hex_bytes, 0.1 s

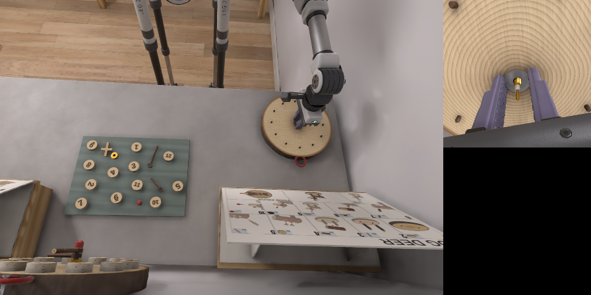R 304 734 407, -1 100 0, -9 0 100, 25. Base. Camera 1558, 5 92 38, 100 -5 0

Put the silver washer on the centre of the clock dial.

800800800800800800DCE800800800
